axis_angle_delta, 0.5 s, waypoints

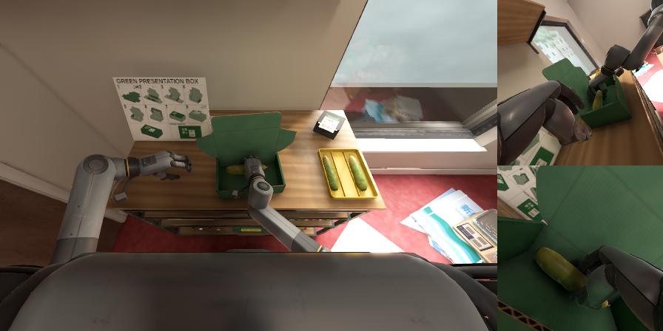R 507 -1 837, 43 7 -90, 90 9 43, 31, tips 16 24 123, 26 71 124, 6 71 124, -15 69 121. L 416 241 966, 20 -38 -90, -41 81 -43, 37, tips 17 -20 123, 26 -73 124, 6 -73 125, -13 -41 67. Base. Head 0 58. Camera 120 0 1490, 53 0 -85, 0 -100 0

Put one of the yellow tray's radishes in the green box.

right position: 0.0 0.0 -0.7; rotation: 0.94 0.09 0.34 0.2; gripper: 1.6; thumb: 0.1 1.9 -0.5; index: -0.1 -1.1 -0.3; middle: 0.0 -0.6 -0.1; ring: 0.0 -0.4 -0.1
left position: 0.0 0.0 0.0; gripper: 3.7; thumb: 0.0 0.0 0.0; index: 0.0 0.1 0.0; middle: 0.0 0.1 0.0; ring: 0.0 0.0 0.0
head: 0.1 0.0
